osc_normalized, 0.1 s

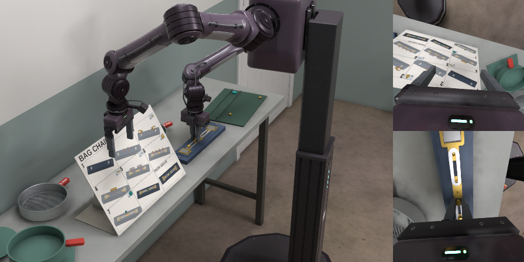R 384 -39 44, 0 0 -100, -99 16 0, 13. L 434 463 288, 0 0 -100, 0 100 0, 110. Base. Camera -409 1855 1259, 33 -80 -50, -93 -38 -2

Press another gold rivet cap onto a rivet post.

[-0.001, -0.002, -0.012, 0.000, 0.000, 0.000, 1.00, 0.000, 0.000, 0.000, 0.000, 0.000, 0.000, -1.00, 0.000, 0.000, 0.000]
